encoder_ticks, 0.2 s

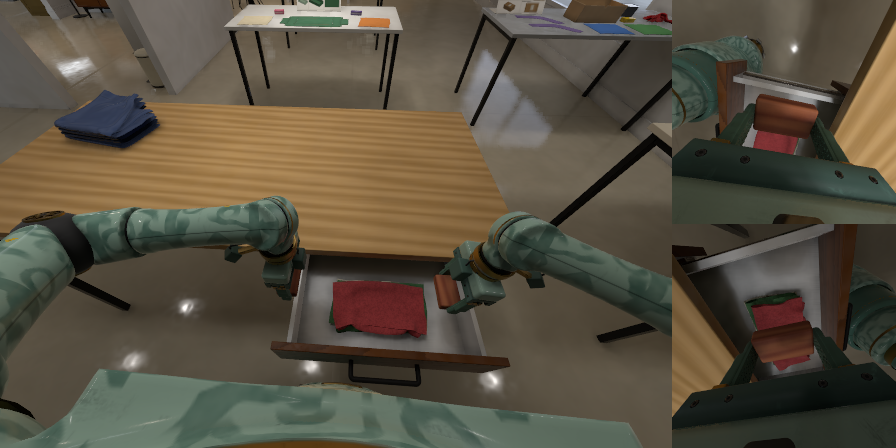R joints 43 58 -62 121 94 -95 -6, 350 -229 901, -1 18 -98, -100 -2 1, 74. L joints 61 38 -84 118 95 -108 24, 349 130 902, -1 -1 -100, 100 0 -1, 74. Torso joints 392. Base. Camera 123 5 1420, 60 5 -80, 8 -100 0
2532,2708,1345,3429,3117,964,1983,74,2748,2480,1090,3394,3130,825,2318,74,392,0,0,2048

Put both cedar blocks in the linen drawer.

2494,2722,1350,3385,3078,1012,1912,64,2717,2426,1078,3341,3077,846,2314,64,392,0,0,2048
